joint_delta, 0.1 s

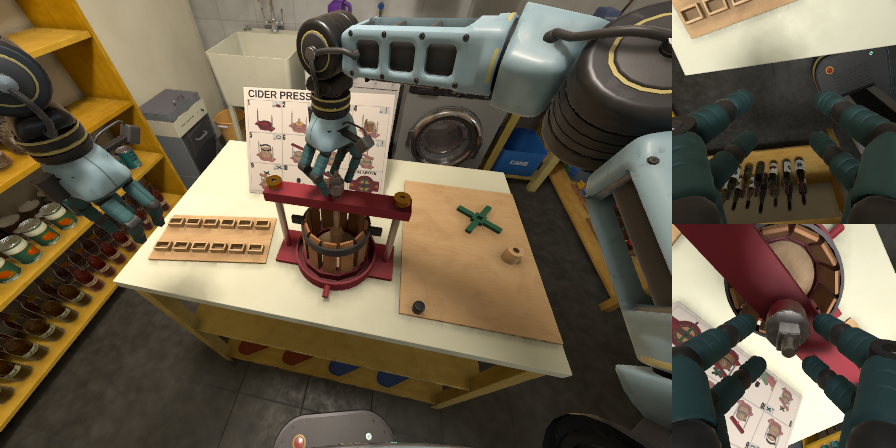R joints 117 9 -114 68 -57 84 106, 526 -23 1091, -1 1 -100, -60 80 1, 41, tips 19 -28 131, 19 29 131, -19 23 130, -19 -23 130. L joints 104 69 -85 112 -79 105 -70, 422 300 1105, 0 0 -100, -40 -91 0, 43, tips 19 30 131, 19 -30 131, -19 -29 131, -19 29 131. Torso joints 726. Base. Head -4 50. Camera 131 -4 1421, 64 -5 -77, -7 -100 0

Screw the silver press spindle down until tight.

R478502542512463521153498t500501500i500498500m500505501r500496501 L500500500500500500500499t500500500i500500500m500500500r500500500 B500500500
